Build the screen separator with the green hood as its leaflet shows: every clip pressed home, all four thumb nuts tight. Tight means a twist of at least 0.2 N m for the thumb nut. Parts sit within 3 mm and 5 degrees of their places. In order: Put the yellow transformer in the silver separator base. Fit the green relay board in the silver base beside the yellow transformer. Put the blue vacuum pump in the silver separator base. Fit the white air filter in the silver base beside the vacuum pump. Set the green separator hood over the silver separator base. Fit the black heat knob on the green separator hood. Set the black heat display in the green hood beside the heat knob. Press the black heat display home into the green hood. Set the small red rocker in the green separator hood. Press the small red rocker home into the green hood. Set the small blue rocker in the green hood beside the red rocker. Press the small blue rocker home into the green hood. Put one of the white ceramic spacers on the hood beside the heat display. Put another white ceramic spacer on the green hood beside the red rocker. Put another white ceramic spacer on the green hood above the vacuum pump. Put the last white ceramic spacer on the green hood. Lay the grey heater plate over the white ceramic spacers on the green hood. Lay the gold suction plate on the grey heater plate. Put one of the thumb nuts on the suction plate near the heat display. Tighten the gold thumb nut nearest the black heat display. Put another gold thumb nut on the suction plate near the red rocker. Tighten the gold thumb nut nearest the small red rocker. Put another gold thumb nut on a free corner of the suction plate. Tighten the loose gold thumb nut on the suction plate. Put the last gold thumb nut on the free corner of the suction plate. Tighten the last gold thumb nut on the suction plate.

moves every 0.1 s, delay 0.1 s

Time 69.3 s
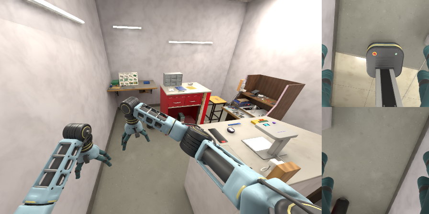C529 R468612355501600500410501456111t519434631i519566631m481566631r481434631e537575320 L422628329500600500590500544112t519566631i519434631m481434631r481566631e425598256 E474529

B530501463
B528501465
R498499493 B526501470
B523501474
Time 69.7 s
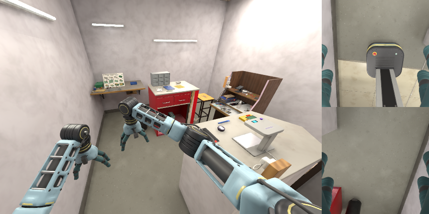C529 R465612353500600499410500456111t519434631i519566631m481566631r481434631e529575316 L419627327499600500590501544112t519566631i519434631m481434631r481566631e418598250 E474529

B519501477
R498500498 B516502481
B513501484
R506502505 B511500487
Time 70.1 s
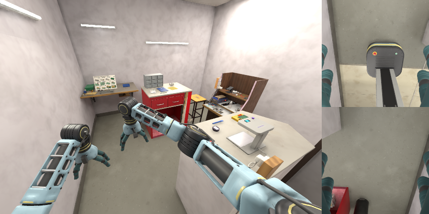C529 R466612356501600500410501456111t519434631i519566631m481566631r481434631e533575322 L420628331500600500590500545112t519566631i519434631m481434631r481566631e423597259 E474529

R504501503 B508500490
B505500494
hold
B502500501
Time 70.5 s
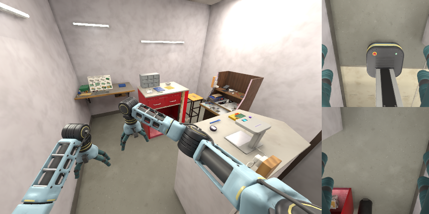C529 R465613356501600499410500456111t519434631i519566631m481566631r481434631e531575320 L419628330500600500590500544112t519566631i519434631m481434631r481566631e421597257 E474529

B505500501
R500500500 B509500500
B513500500
B517500500
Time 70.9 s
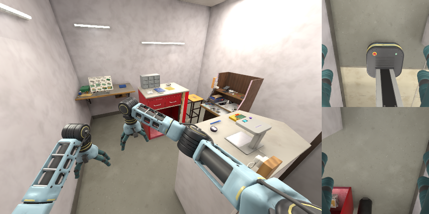C529 R465612357501600500410501456111t519434631i519566631m481566631r481434631e530575322 L419628331500600500590500545112t519566631i519434631m481434631r481566631e421597259 E474529

B520500500
B523500500
B526500500
B529500500
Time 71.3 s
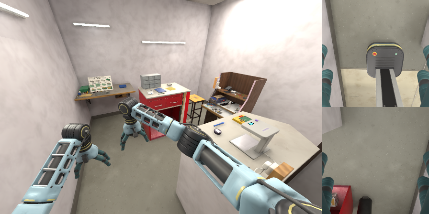C529 R465612357501600500410501456111t519434631i519566631m481566631r481434631e532575320 L419628331500600500590500544112t519566631i519434631m481434631r481566631e422597257 E474529

B532500500
B535499500
B537499500
B540500500
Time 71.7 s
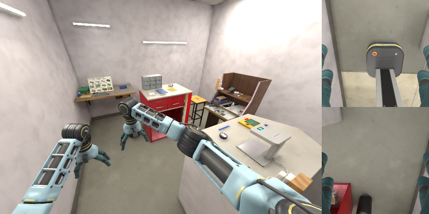C529 R465612357501600500410501456111t519434631i519566631m481566631r481434631e531575321 L419628331500600500590500545112t519566631i519434631m481434631r481566631e421597258 E474529

B542500500
B545500500
B547499500
B548499500
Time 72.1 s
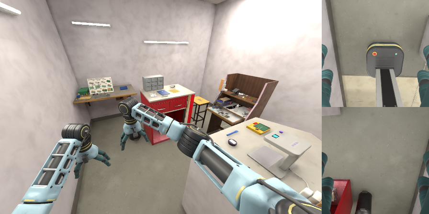C529 R465612357501600500410501456111t519434631i519566631m481566631r481434631e531575322 L419628331500600500590500545112t519566631i519434631m481434631r481566631e421597259 E474529

B549500500
B551500499
B553499499
B553499500
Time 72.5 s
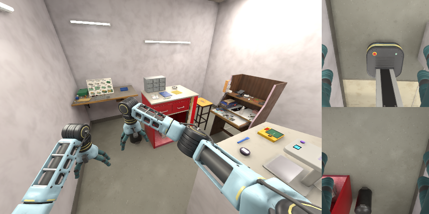C529 R465612357501600500410501456111t519434631i519566631m481566631r481434631e532575319 L419628331500600500590500545112t519566631i519434631m481434631r481566631e422597256 E474529

B554500500
B554500500
B554500500
B554499500
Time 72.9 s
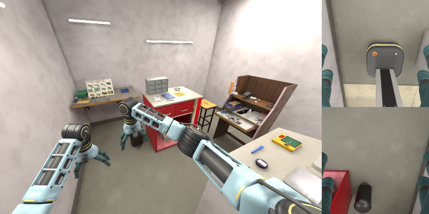C529 R465612356501600500410501456111t519434631i519566631m481566631r481434631e531575321 L419628331500600500590500545112t519566631i519434631m481434631r481566631e421597258 E474529

B554499500
B554500500
B553500500
B552499500
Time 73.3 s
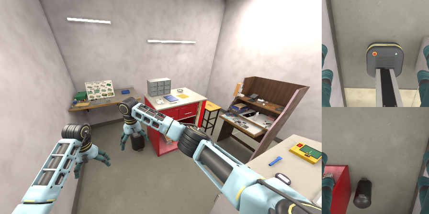C529 R465612356501600500410501456111t519434631i519566631m481566631r481434631e532575318 L419628330500600500590500545112t519566631i519434631m481434631r481566631e422597255 E474529

B551499500
B549500500
B547500500
B546500500
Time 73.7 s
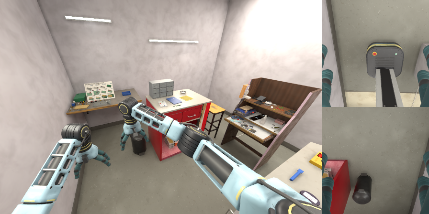C529 R465612356501600500410501456111t519434631i519566631m481566631r481434631e532575318 L419628330500600500590500545112t519566631i519434631m481434631r481566631e422597255 E474529

B544500500
B542500500
B539499500
B536499500
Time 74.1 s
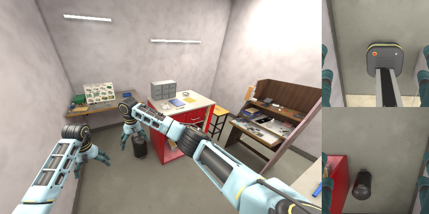C529 R465612356501600500410501456111t519434631i519566631m481566631r481434631e532575321 L420628330500600500590500545112t519566631i519434631m481434631r481566631e422597258 E474529

B534500500
B531500500
B528500500
B525500500
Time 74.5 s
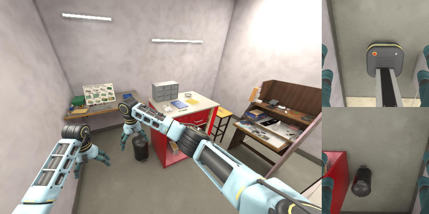C529 R465612356501600500410501456111t519434631i519566631m481566631r481434631e531575321 L420628330500600500590500545112t519566631i519434631m481434631r481566631e421597257 E474529

B522500500
B518499500
B515500500
B511500500
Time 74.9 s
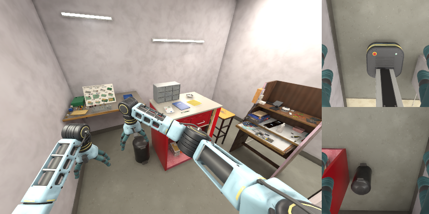C529 R465612356501600500410501456111t519434631i519566631m481566631r481434631e532575320 L420628330500600500590500544112t519566631i519434631m481434631r481566631e422597257 E474529

B508500500
hold
hold
hold
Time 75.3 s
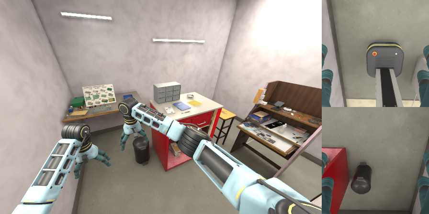C529 R465612356501600500410501456111t519434631i519566631m481566631r481434631e532575321 L420628330500600500590500545112t519566631i519434631m481434631r481566631e421597257 E474529

E501501
E517510
E544525
E574541
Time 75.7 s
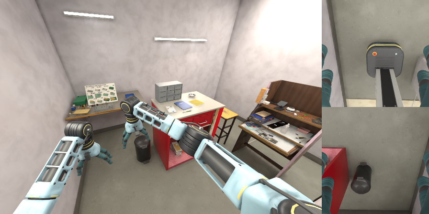C530 R470612358501600500409501459111t519434631i519566631m481566631r481434631e534574320 L423627334500600500591500541112t519566631i519434631m481434631r481566631e422596261 E476530

E589550
E584546
E557532
hold
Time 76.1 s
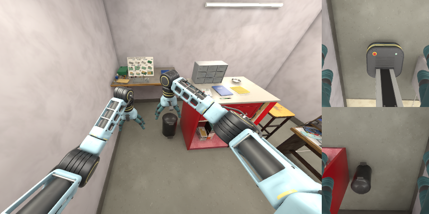C541 R516608362501600499400501493111t519434631i519566631m481566631r481434631e564570305 L464623355500600500600500508112t519566631i519434631m481434631r481566631e438592287 E496541

hold
hold
hold
hold
hold
